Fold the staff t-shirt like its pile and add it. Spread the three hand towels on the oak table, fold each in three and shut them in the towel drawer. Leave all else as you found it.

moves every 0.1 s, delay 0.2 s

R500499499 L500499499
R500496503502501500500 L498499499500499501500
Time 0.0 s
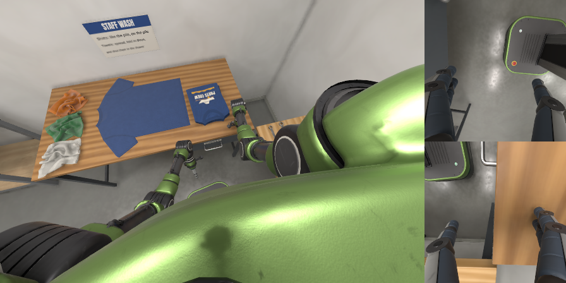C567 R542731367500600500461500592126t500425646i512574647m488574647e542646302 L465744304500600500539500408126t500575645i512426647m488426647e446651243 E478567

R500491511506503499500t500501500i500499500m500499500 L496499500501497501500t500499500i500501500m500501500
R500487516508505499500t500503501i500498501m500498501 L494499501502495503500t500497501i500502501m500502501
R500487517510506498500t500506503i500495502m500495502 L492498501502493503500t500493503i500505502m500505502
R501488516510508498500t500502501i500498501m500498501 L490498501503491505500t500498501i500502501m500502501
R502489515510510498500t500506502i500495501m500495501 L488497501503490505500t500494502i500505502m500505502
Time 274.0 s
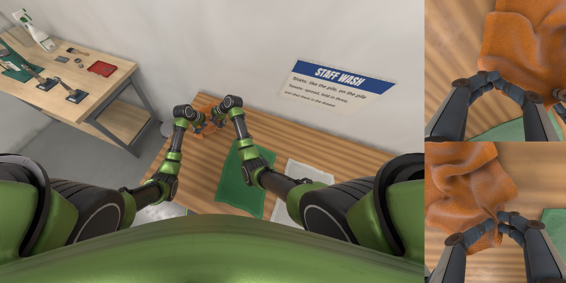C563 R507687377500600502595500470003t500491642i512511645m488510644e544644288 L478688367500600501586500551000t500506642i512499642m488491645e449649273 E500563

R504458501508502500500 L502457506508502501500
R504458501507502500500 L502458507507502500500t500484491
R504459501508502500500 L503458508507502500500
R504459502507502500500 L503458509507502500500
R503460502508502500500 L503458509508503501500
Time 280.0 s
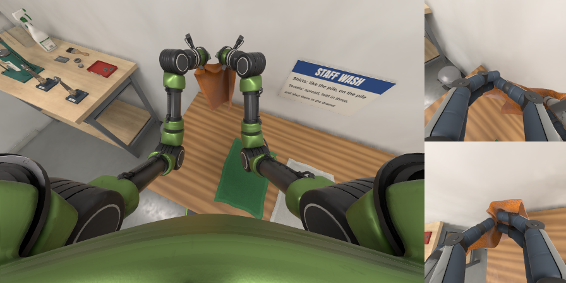C563 R513604407499564577589536471002t500491642i512511645m488509644e542636300 L483605407499564577594474523000t500505641i512499642m488492645e455635301 E500563

hold
hold
hold
hold
hold
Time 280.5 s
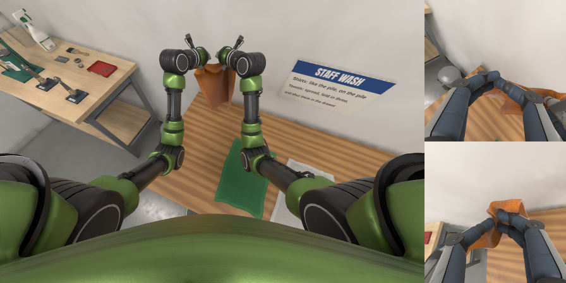C563 R513604407499564577589536471002t500491642i512511645m488509644e542636300 L483605407499564577594474523000t500505641i512499642m488492645e455635301 E500563

hold
hold
hold
hold
hold
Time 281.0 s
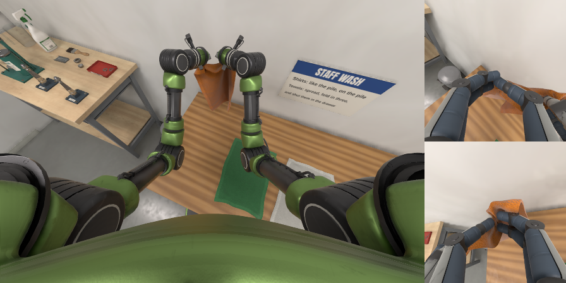C563 R513604407499564577589536471002t500491642i512511645m488509644e542636300 L483605407499564577594474523000t500505641i512499642m488492645e455635301 E500563

hold
hold
hold
hold
hold
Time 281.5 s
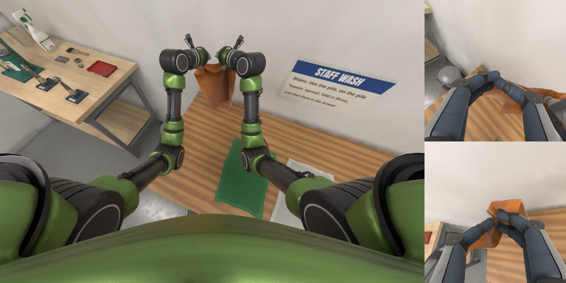C563 R513604407499564577589536471002t500491642i512511645m488509644e542636300 L483605407499564577594474523000t500505641i512499642m488492645e455635301 E500563

hold
hold
hold
hold
R501499498
